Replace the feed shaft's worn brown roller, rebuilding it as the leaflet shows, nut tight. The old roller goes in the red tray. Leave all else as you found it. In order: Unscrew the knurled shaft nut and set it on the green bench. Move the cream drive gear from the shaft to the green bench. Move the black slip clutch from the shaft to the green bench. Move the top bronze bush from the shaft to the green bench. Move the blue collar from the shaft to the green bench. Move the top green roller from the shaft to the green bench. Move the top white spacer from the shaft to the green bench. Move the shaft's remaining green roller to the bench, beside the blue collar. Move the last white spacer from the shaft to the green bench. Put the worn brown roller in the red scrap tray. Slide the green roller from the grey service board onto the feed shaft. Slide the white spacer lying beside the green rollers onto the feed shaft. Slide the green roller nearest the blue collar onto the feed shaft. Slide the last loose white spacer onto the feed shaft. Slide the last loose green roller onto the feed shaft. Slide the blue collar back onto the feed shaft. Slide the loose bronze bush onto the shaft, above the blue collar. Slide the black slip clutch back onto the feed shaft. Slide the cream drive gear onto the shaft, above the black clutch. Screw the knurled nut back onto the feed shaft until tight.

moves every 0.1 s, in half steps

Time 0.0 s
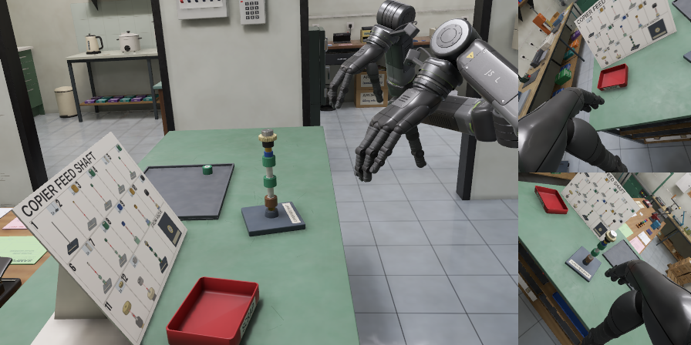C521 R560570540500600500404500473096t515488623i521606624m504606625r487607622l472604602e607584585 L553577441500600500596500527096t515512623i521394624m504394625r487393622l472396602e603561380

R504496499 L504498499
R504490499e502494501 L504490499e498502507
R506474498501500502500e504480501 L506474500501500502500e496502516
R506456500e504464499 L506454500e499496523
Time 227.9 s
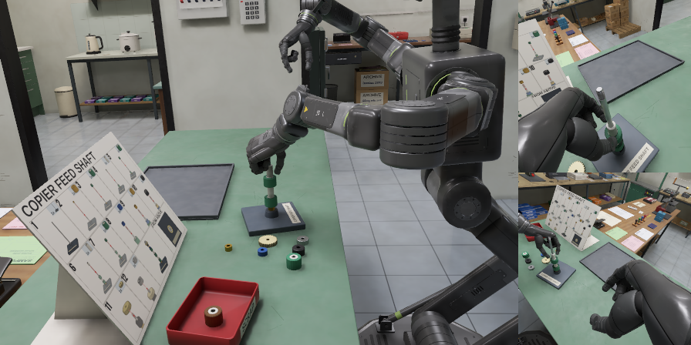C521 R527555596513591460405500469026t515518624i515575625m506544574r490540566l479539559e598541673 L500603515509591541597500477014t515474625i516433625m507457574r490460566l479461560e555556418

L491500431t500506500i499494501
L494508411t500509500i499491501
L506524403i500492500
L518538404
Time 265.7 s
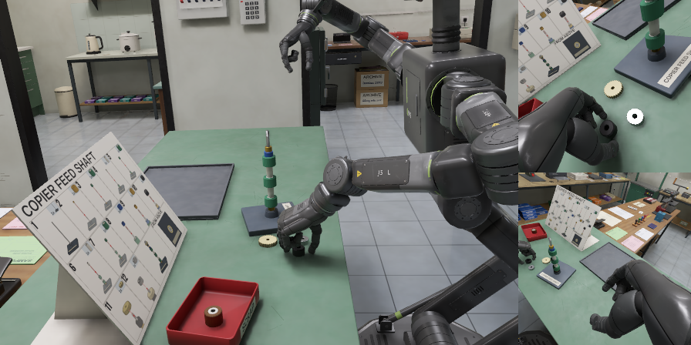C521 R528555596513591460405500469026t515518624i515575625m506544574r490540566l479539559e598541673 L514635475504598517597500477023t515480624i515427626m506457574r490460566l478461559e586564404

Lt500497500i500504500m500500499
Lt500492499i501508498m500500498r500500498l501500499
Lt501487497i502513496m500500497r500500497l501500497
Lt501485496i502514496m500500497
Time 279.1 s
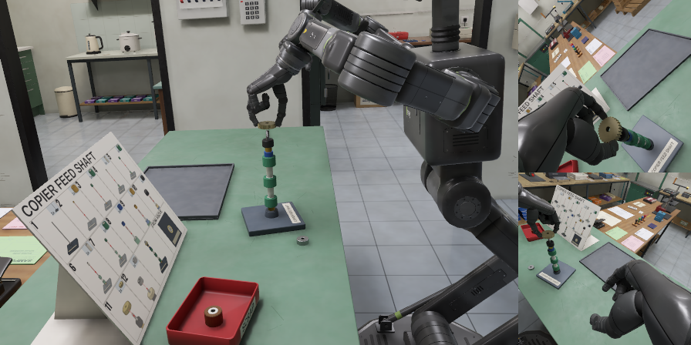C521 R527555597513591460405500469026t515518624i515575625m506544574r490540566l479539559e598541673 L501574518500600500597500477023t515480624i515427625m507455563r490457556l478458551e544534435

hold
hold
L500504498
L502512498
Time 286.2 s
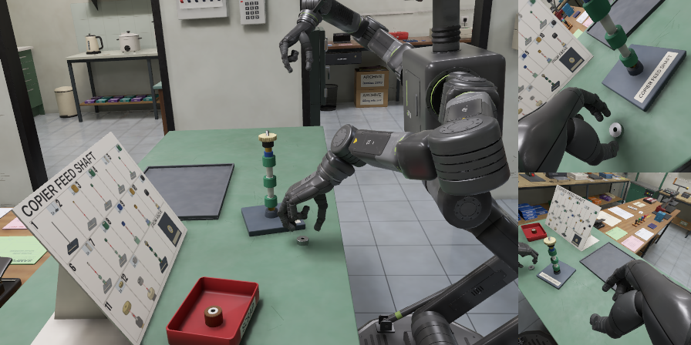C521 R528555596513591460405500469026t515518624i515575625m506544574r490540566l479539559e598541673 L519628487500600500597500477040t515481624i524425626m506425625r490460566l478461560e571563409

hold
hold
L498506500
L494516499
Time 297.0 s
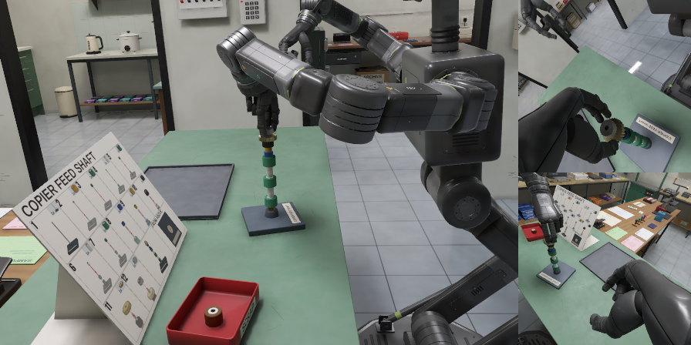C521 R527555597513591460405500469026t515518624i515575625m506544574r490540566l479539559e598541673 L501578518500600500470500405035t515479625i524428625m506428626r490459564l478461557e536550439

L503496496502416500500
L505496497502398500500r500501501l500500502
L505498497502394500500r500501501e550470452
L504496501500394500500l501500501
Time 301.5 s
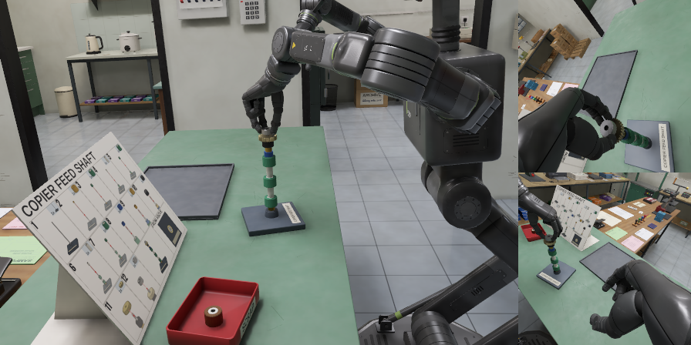C521 R528555596513591460405500469026t515518624i515575625m506544574r490540566l479539559e598541673 L501578518500600500561500421020t515470624i524435625m506435625r490457556l478458551e550534428

L498498498500606500500
L498498500500610500500
L500498500500612500500
L500498500500598500500
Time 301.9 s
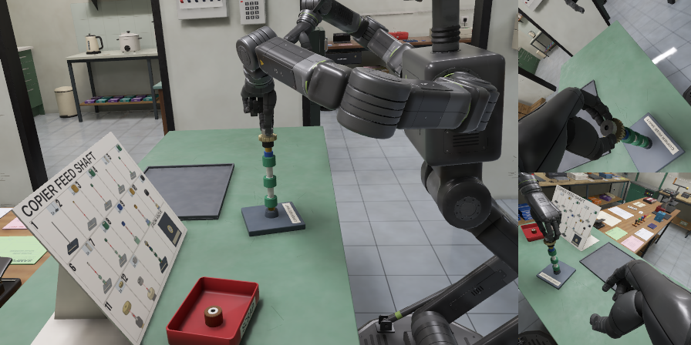C521 R528555596513591460405500469026t515518624i515575625m506544574r490540566l479539559e598541673 L501578518499600500494500400020t516470624i524434625m506435625r490457556l478458551e541547433

L500498500500574500500
L502498500498544500500
L502498500498520500500
hold
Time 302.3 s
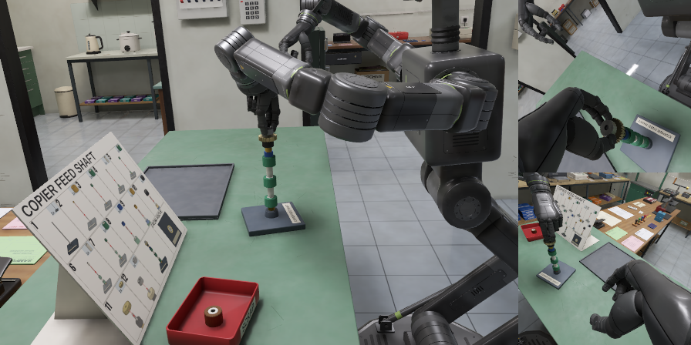C521 R527555596513591460405500469026t515518624i515575625m506544574r490540566l479539559e598541673 L501578518499600501460500408020t516470624i524434625m506435625r490457556l478458551e536550440

Lt498488496
hold
Lt498492498i500504499m500504499
Lt500498500i500501500m500501500
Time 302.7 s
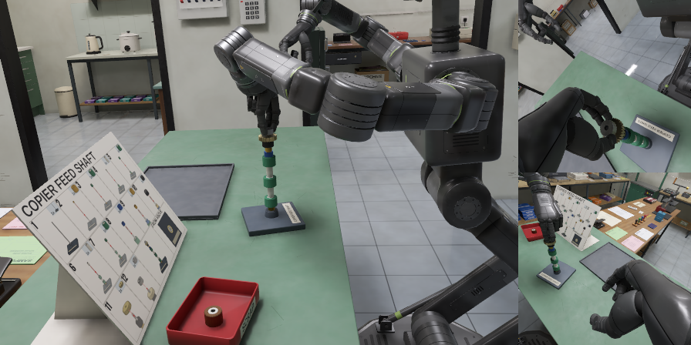C521 R527555596513591460405500469026t515518624i515575625m506544574r490540566l479539559e598541673 L501578518500600500460500408020t516470624i524434625m506435625r490457556l478458551e535549440

Lt500501500i500499500m500499500
Lt500501500i500498500m500498500
Lt500501500i500498500m500498500
Lt500502500i500497500m500497500
Lt500506500i500496500m500496500r500501502l500501501
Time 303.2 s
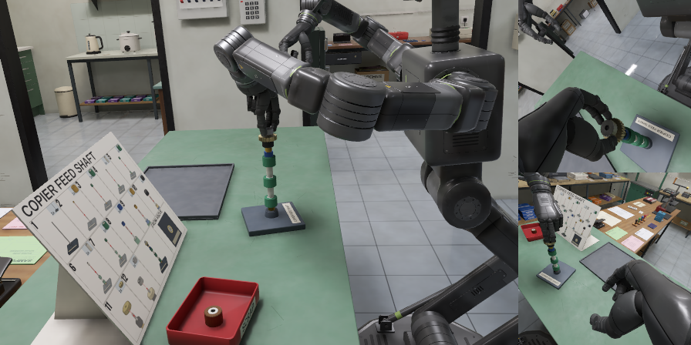C521 R527555596513591460405500469026t515518624i515575625m506544574r490540566l479539559e598541673 L501578518500600500460500408027t516473624i524431625m506431625r490457556l478458551e535549440

Lt499505500r500503503l501502505
Lr500502506l500501503
Lm500499500r500501504l501501505
L502498498500496500500r500500503l500501504
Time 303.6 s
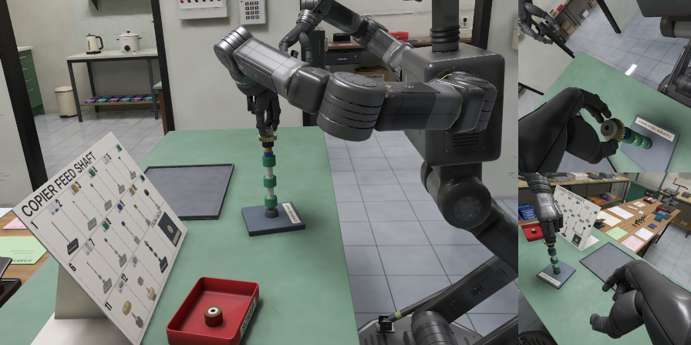C521 R527555596513591460405500469026t515518624i515575625m506544574r490540566l479539559e598541673 L501578518500600500460500408034t515478624i524429625m506429625r490460561l478460555e535549440

L502498498500478500500r500500502e511492486
L503498496500454500500r500500502l500501502
L503498496500424500500r500500502
L505498497502404500500r500500502l501500501e551478445
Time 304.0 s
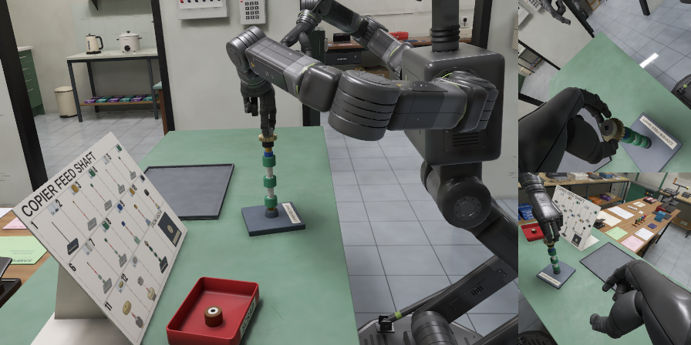C521 R527555597513591460405500469026t515518624i515575625m506544574r490540566l479539559e598541673 L501578518500600499494499400034t515478624i524428625m506428625r490460564l478461559e539548435

L504496499502394500500r500500502
L504496499502394500500
L504496501502396500500
L504498501500396500500e518452501
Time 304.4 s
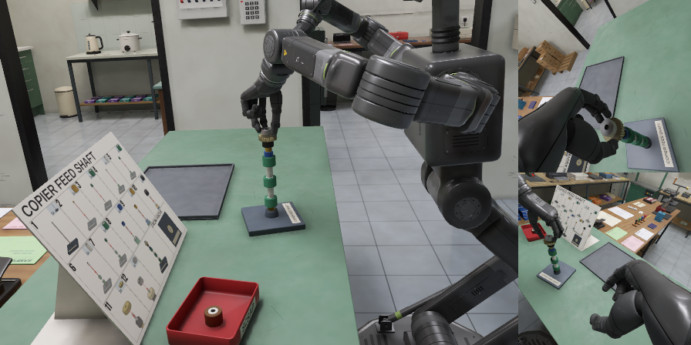C521 R528555596513591460405500469026t515518624i515575625m506544574r490540566l479539559e598542673 L501578518500600500560500420034t515478624i524428625m506428625r490460566l479461559e548542428

L502498502500396500500
L502498502500394500500
L502498502502392500500e481440555
L500498502500390500500
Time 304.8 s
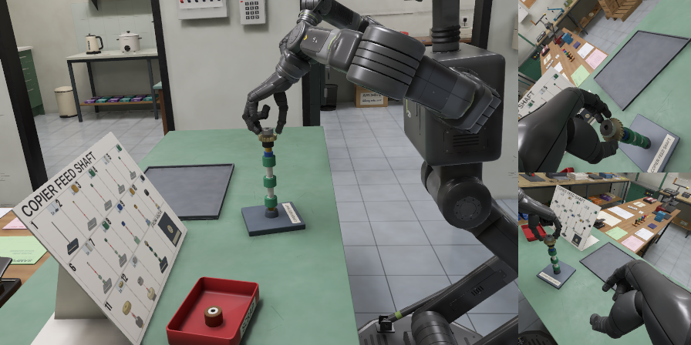C521 R527555596513591460405500469026t515518624i515575625m506544574r490540566l479539559e598541673 L502578518500600501597500477034t515478624i524428625m506428625r490460566l479461559e547532433

L500498500500388500500
L500498500498386500500e464444601
L500498500498386500500
L502498500498386500500e475452611
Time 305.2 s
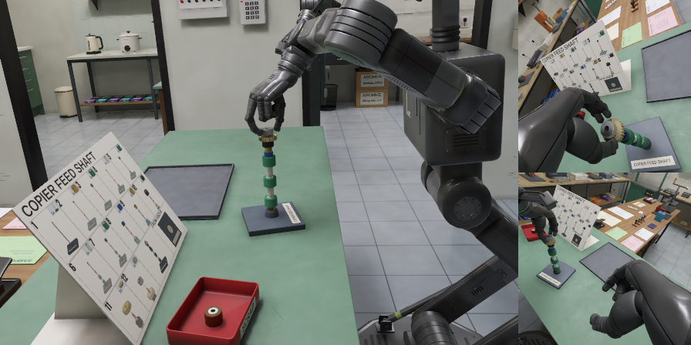C521 R527555597513591460405500469026t515518624i515575625m506544574r490540566l479539559e598541673 L501578518500600501587500549034t515478624i524428625m506428625r490460566l479461559e541521451

L502500500498386498500e494440615
L502498500498388498500e509436614
L500496500498406500500e512452596
L500496498500430500500
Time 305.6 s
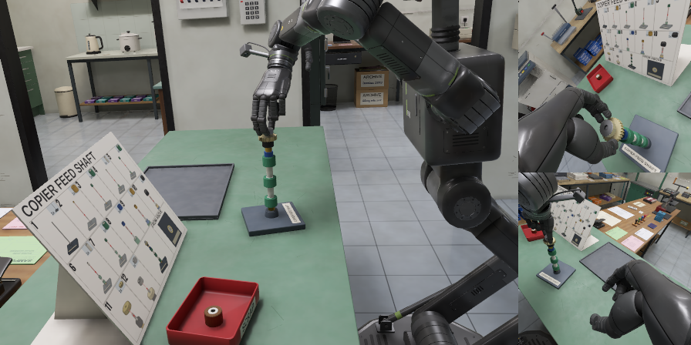C521 R527555597513591460405500469026t515518624i515575625m506544574r490540566l479539559e598541673 L501578519500600500536500593034t515478624i524428625m506428625r490460566l479461559e541511471

L501498496500460500500
hold
hold
Lt500498500i499501500m500502500
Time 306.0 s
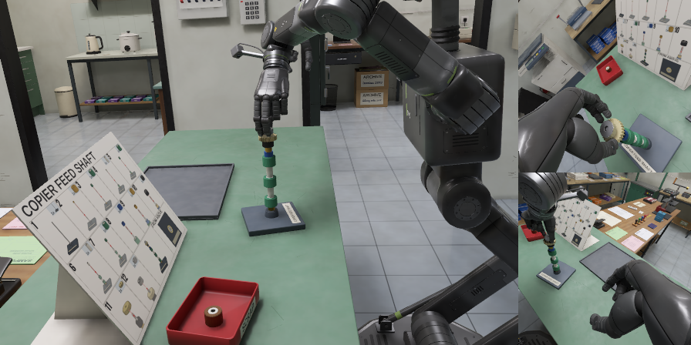C521 R527555596513591460405500469026t515518624i515575625m506544574r490540566l479539559e598541673 L501578518500600500525500597034t515478624i524428625m506428625r490460566l479461559e540510475

Lt500495500i499504500m500505500
hold
Lt500496500i500504500m500505500
Lt500496500i500504500m500502500
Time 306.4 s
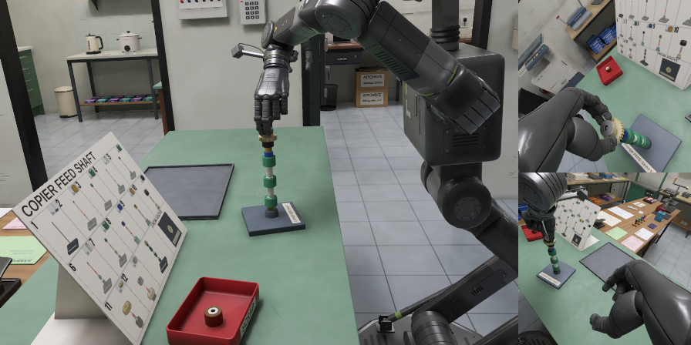C521 R527555597513591460405500469026t515518624i515575625m506544574r490540566l479539559e598541673 L501578519500600500525500597025t515473624i523433625m506433626r490460566l479461559e540510475

Lt500496500i500504500m501500500
Lt500499500i500501500m500502500
Lt500494498i500502499m500505498r500499499l500500499
Lt500491497i499504499m500506498r500500497l500500497
L502498498500514500500l501500497e507492495
L502498498500534500500t500491498i499505499m500506498r500500497
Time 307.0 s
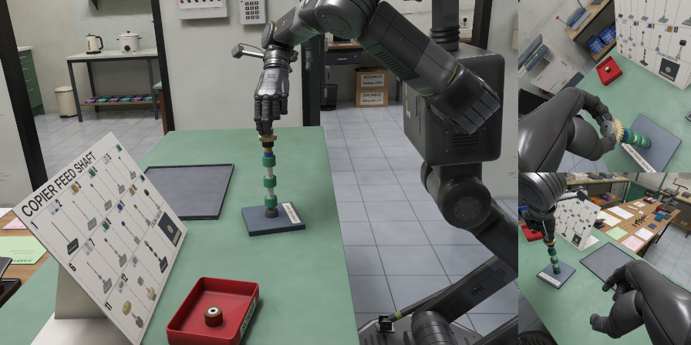C521 R527555597513591460405500469026t515518624i515575625m506544574r490540566l479539559e598541673 L501578519500600500525500597022t515471624i523434625m506434625r490460564l479461557e541510475

L503498496500564500500r500500497l501499498
L503498496502590500500t500491498l500500498
L503498496502606500500t500490498m500507498r500500497l500500498e523506411
L503498496502612500500l500500498
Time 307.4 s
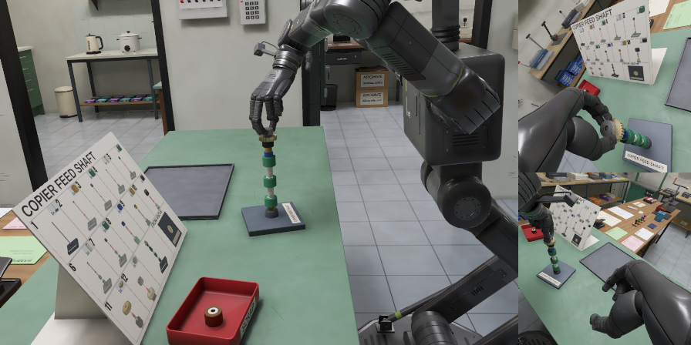C521 R527555597513591460405500469026t515518624i515575625m506544574r490540566l479539559e598541673 L501578518500600500573500569021t516471624i523434625m506435625r490460560l479461555e544510463

L503498496500612500500t501488497i500506499r500499497l500499498
L502500498500612500500t500486496i500507498m499507497l500499498e525544393
L502500498500610502500l500499498
L503498496502612502500i499506498r500499499
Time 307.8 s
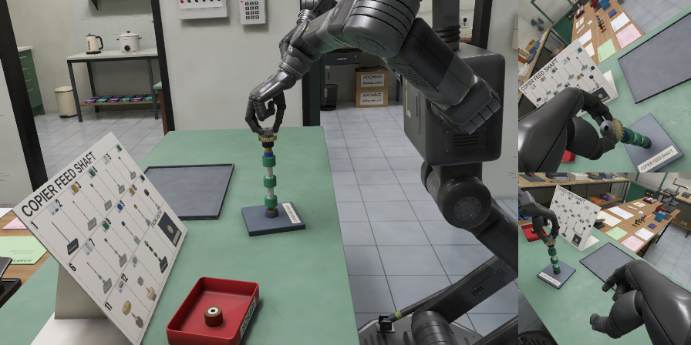C521 R528555596513591460405500469026t515518624i515575625m506544574r490540566l479539559e598541673 L501578518501600500599499511020t516471624i524435625m506435625r490459557l479459552e548517443

L501498496502608500500t500487496l500499499e522568417
L501498496500606500500
L500498498500602500500r499499499
L500498498500598500500e485576473
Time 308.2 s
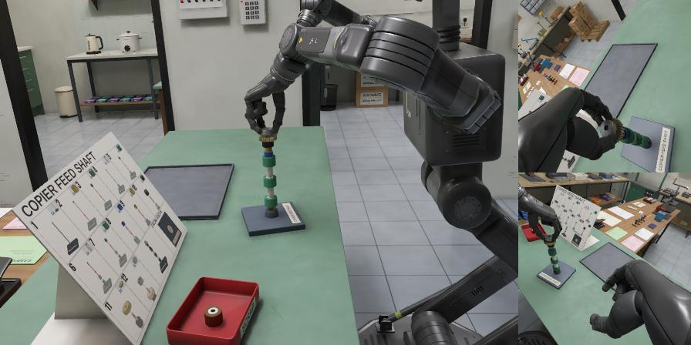C521 R527555596513591460405500469026t515518624i515575625m506544574r490540566l479539559e598541673 L502578518500600499577499436020t516470624i524435625m505435625r490458557l478458551e551530430

L498498500502598500500e468594486
L498500498502606500500e456588508
L498498498502610500500
L500498500500612500500
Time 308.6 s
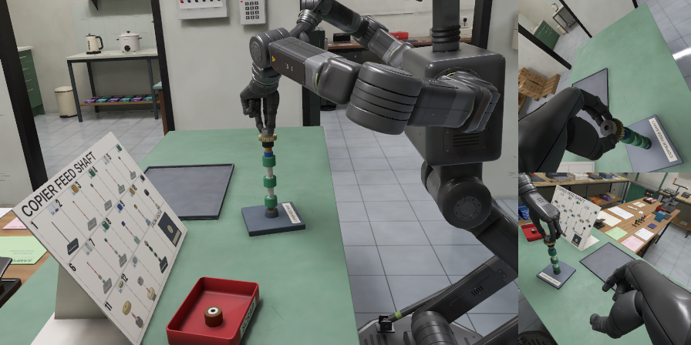C521 R527555596513591460405500469026t515518624i515575625m506544574r490540566l479539559e598541673 L501578518500600500520500402020t517470624i524435625m505435625r490458556l478458551e544545430

L500498500500606500500
L500498500500584500500t498488496m501506498r500499500
L502498500500558500500
L502498500500530500500
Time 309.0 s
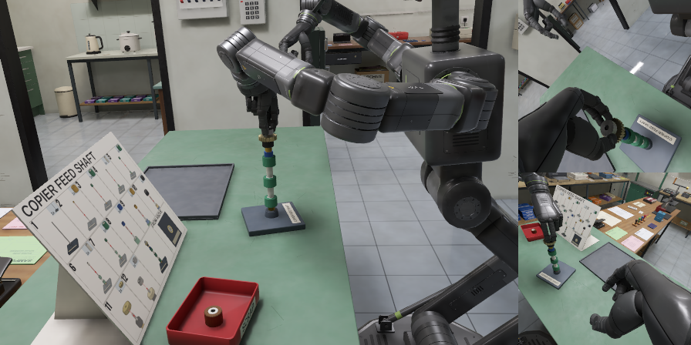C521 R527555596513591460405500469026t515518624i515575625m506544574r490540566l479539559e598541673 L501578518500600501464501407020t517470624i524435625m506435625r490457556l478458551e536550439

hold
hold
L502498498498500502500
hold
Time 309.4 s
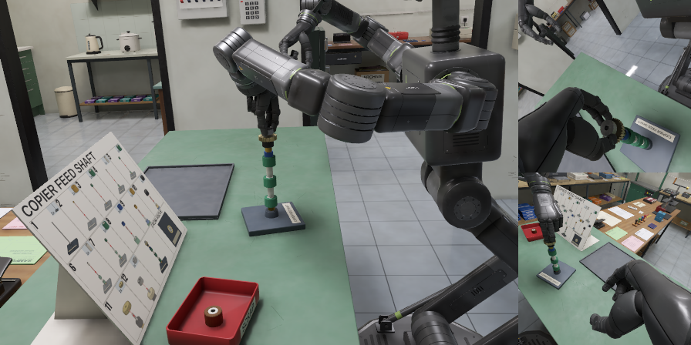C521 R527555596513591460405500469026t515518624i515575625m506544574r490540566l479539559e598541673 L501578518500600501459501409020t517470624i524435625m506435625r490457556l478458551e535550440

Lt497488497
Lt497490497m500505498
Lt499496499i500502499m500502499
Lt501500500i500499500m500499500
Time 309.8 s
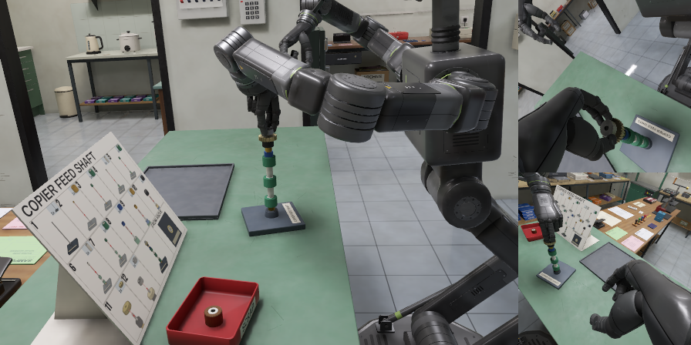C521 R527555596513591460405500469026t515518624i515575625m506544574r490540566l479539559e598541673 L501578518500600500459500409021t516471624i524435625m506435625r490457556l478458551e535550440

Lt501501500m500499500
Lt500502500i500498500m500498500
Lt500502500i500498500m500498500
Lt500504500i500495500m500495500
Lt499504500m500496500r500502504l500500503
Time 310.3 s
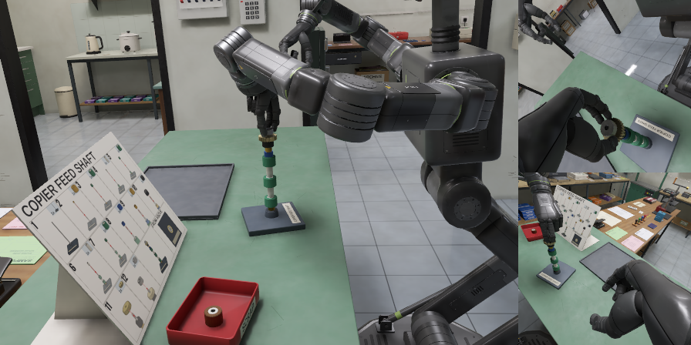C521 R527555596513591460405500469026t515518624i515575625m506544574r490540566l479539559e598541673 L501578518500600500459500409030t517475624i524430625m506430625r490457556l478458551e535550440

Lt499504500r500501504l500501503
Lt499503500r500502507l501502506
Lt499502500l500501503
L502498498500486500500r500501505l500500503
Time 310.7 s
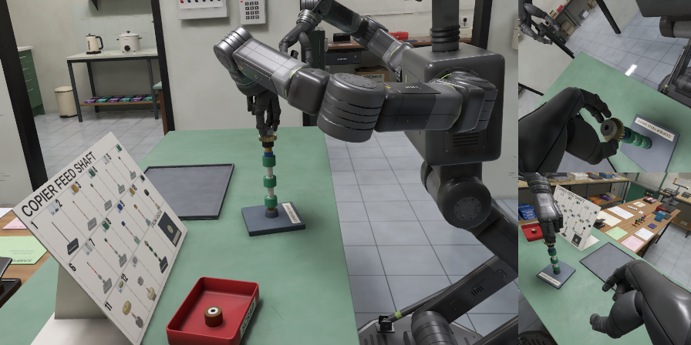C521 R527555596513591460405500469026t515518624i515575625m506544574r490540566l479539559e598541673 L501578518500600500460500408035t516478624i524428625m506428625r490460564l478460557e535550440

L502498498500466500500i499500500r500500502l500500502e519490475
L502498498500434500500r500500502
L504496499500408500500
L505498497502396500500l501500501e551474449
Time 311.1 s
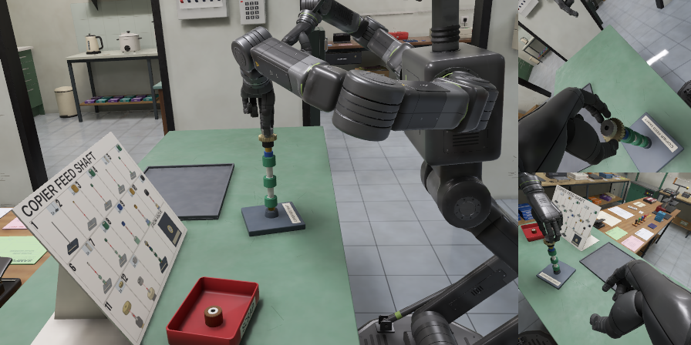C521 R527555596513591460405500469026t515518624i515575625m506544574r490540566l479539559e598541673 L501578518500600499505499400035t516478624i523428625m506428625r490460566l478460558e541548433

L504496499502394500500
L504498499502394500500l501501501
L504496503502396500500
L502498502500396500500e511450508
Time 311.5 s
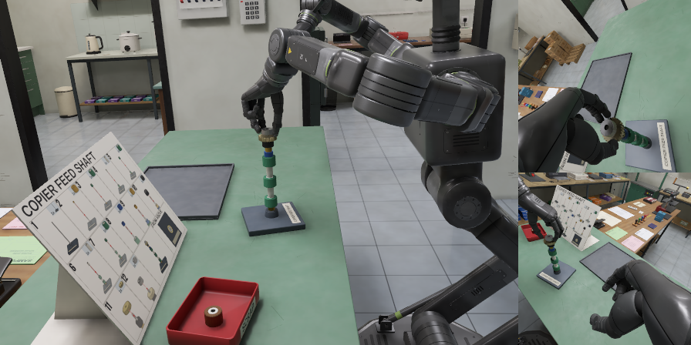C521 R528555596513591460405500469026t515518624i515575625m506544574r490540566l479539559e598541673 L501578518500600500568500427035t516478624i523428625m506428625r490460566l479461560e548541428

L502498502500396500500
L502498500500392500500
L502498502500390500500e473440566
L500498502500388500500
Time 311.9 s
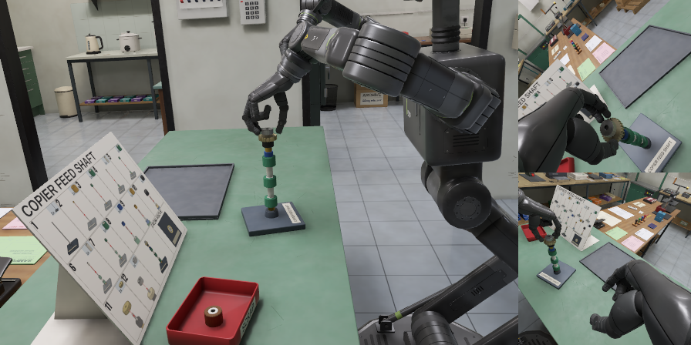C521 R528555596513591460405500469026t515518624i515575625m506544574r490540566l479539559e598541673 L502578518500600501599500488035t516478624i523428625m506428625r490460566l479461560e546531435

L500498500500386500500
L500498500498386500500e466448603
L500498500498388500500
L502498500498388500500e487442612
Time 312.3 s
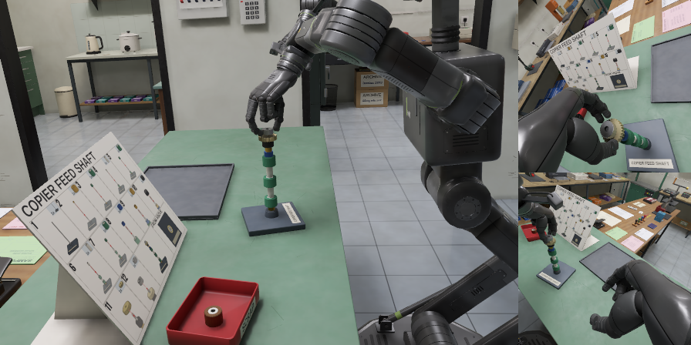C521 R527555597513591460405500469026t515518624i515575625m506544574r490540566l479539559e598541673 L501578518499600501581500559035t516478624i523428625m506428625r490460566l479461560e540521454

L502500500498388498500e505434615
L502498498498398498500e516436607
L502496498500420500500
L500496498500446500500
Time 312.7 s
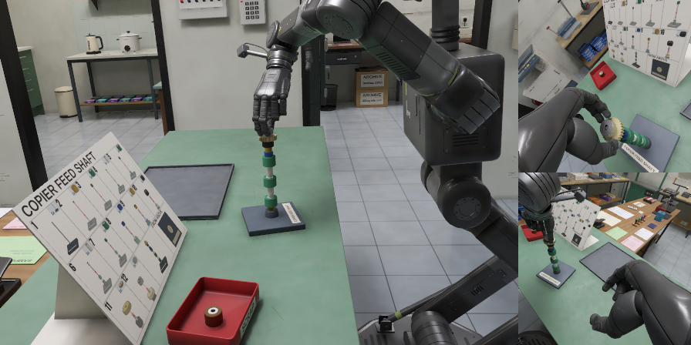C521 R528555597513591460405500469026t515518624i515575625m506544574r490540566l479539559e598541673 L501578519499600500531500595035t516478624i523428625m506428625r490460566l479461560e541510473

L501498496500474500500
hold
hold
Lt499496500i500504500m500505500
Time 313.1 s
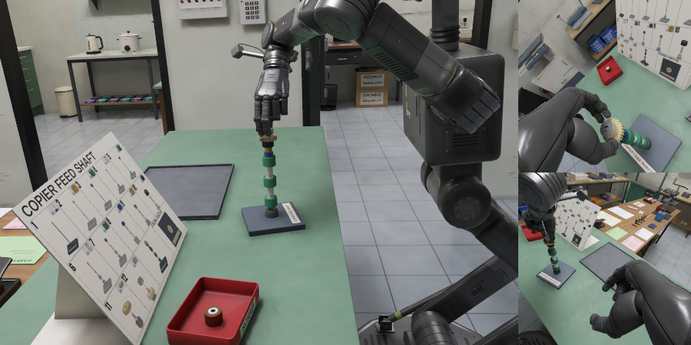C521 R527555596513591460405500469026t515518624i515575625m506544574r490540566l479539559e598541673 L501578518500600500524500597035t516478624i523428625m506428625r490460566l479461560e540511475

Li500509500
Lt500496500i500504500m500505500
Lt500497500i500504500m500505500
Lt500497500i500499500m500501500
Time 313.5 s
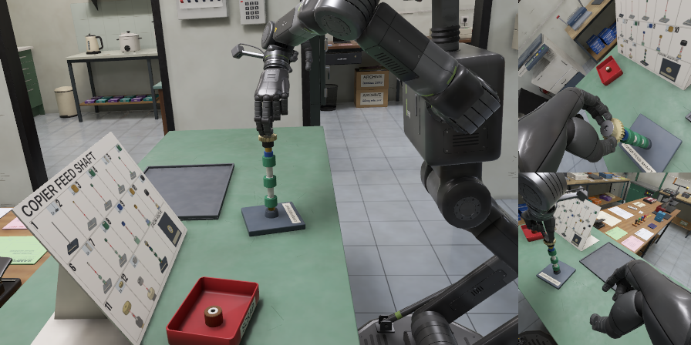C521 R527555597513591460405500469026t515518624i515575625m506544574r490540566l479539559e598541673 L501578518500600500525500597025t515473624i523434625m506434626r490460566l479461560e540511475

Lt500497500m500499500
Lt500499500
Lt500497499i500503499m500505498r500500499
Lt501492498i500507499m500508498r500500497l500500498
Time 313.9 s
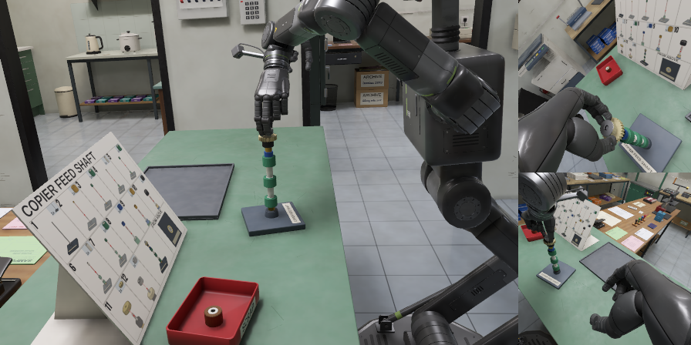C521 R527555597513591460405500469026t515518624i515575625m506544574r490540566l479539559e598541673 L501578519500600500525500597024t515472624i524433625m506433625r490460566l479461560e540511475

Lt501487496i499508498m500509497
L502498498500508500500r500500497l501500497
L502498500500526500500r500500497
L502498498500552500500t500492498i500504499m499505498r500500497l501499497e512492468
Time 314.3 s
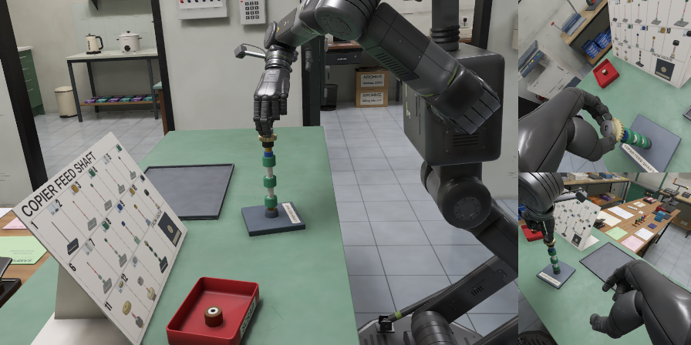C521 R527555597513591460405500469026t515518624i515575625m506544574r490540566l479539559e598541673 L501578519500600500535500594021t516470623i523434625m507434625r490460562l479461556e540511474

L503498496502580500500i500505499m499506498r500500497
L503498496502600500500r500500497l500500498
L503498496502610500500r500499497l500500498e525514403
L503498496500612500500t500491498i499505499l500500498
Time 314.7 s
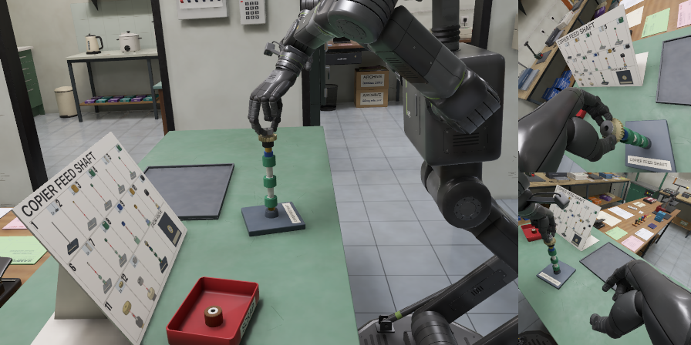C521 R527555597513591460405500469026t515518624i515575625m506544574r490540566l479539559e598541673 L501578518500600500579500561021t516471624i524435625m505435625r490460559l479460554e544511460

L503498496500612500500t500490498r500499498l500499498
L502498498500612500500t500488497i499506499m501507498r500499498e526550393
L503500496502612500500l500499499
L503500496502610500500r499499499l500499499
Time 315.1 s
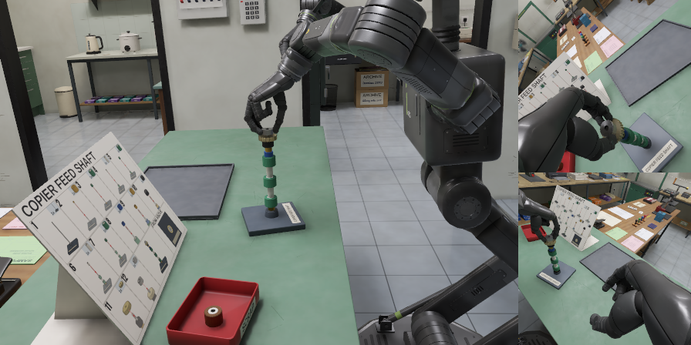C521 R527555596513591460405500469026t515518624i515575625m506544574r490540566l479539559e598541673 L501578518500600500598500482021t516471624i524435626m506435625r490459556l478459551e549520440

L501500496500606502500r499498499e519564430
L500500498500604502500t499488497
L500500498500600500500e496564467
L500498500500600498500e473590481
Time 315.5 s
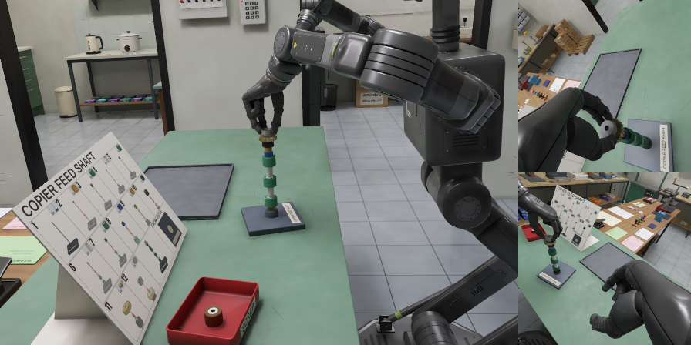C521 R528555596513591460405500469026t515518624i515575625m506544574r490540566l479539559e598541673 L501578518500600500565500424021t516471624i524435626m507435625r490457556l478459551e551533429

L500500498500602500500e460596498
L498500498502608500500
L500500498500612500500
L500500498500610500500
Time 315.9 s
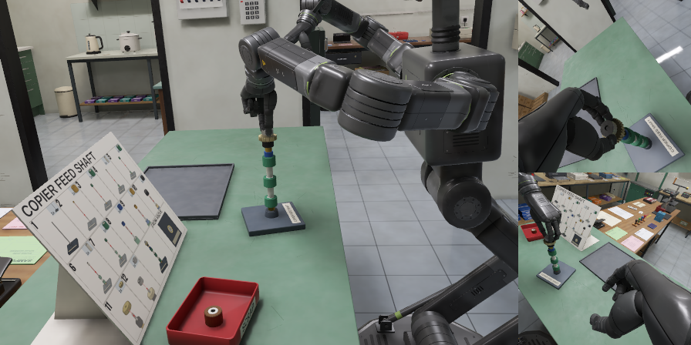C521 R527555596513591460405500469026t515518624i515575625m506544574r490540566l479539559e598541673 L501578518500600500500500400020t516471624i524435626m507435625r490457556l478459551e543547431

L500500500500594500500
L500500500500570500500
L502498498500538500500e480496529
L502498498500516500500
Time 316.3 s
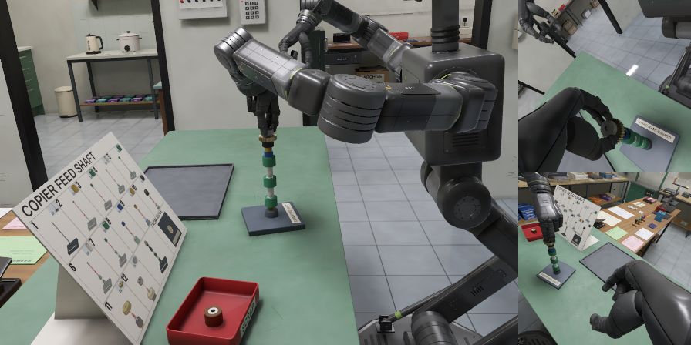C521 R527555596513591460405500469026t515518624i515575625m506544574r490540566l479539559e598541673 L501578518500600501460501408020t516471624i524435626m507435625r490457556l478459551e535550440

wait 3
Lt499493498i499504499m500504499
Lt500499500i500501500m500501500
Lt500501500i500499500m500499500
Lt500501500i500498500m500498500
Lt500502500i500498500m500498500
Lt500502500i500497500m500497500
